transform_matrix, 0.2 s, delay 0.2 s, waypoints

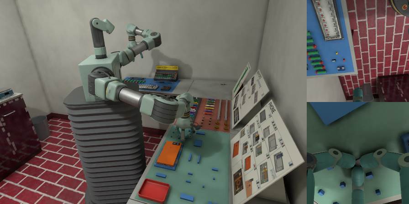R 456 -197 802, 0 0 -100, -99 -17 0, 9, tips 0 -13 133, 11 6 132, -11 6 132. L 164 588 1122, 0 0 -100, 0 -100 0, 142, tips 0 82 147, 71 -41 147, -71 -41 147. Base. Camera 281 -1075 1450, 2 91 -42, 100 -4 -6
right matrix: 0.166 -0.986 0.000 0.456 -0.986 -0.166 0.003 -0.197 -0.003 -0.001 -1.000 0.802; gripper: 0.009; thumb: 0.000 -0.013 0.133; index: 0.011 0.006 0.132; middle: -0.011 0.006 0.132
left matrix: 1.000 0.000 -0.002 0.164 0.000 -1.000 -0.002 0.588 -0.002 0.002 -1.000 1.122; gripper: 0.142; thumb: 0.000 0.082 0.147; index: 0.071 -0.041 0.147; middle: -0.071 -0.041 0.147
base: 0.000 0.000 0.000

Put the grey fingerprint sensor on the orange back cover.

right matrix: 0.172 -0.985 -0.002 0.456 -0.985 -0.171 -0.003 -0.196 0.003 0.003 -1.000 0.807; gripper: 0.006; thumb: 0.000 -0.011 0.132; index: 0.009 0.005 0.131; middle: -0.009 0.005 0.131
left matrix: 1.000 0.000 -0.001 0.165 0.000 -1.000 -0.001 0.588 -0.001 0.001 -1.000 1.122
base: 0.000 0.001 0.001
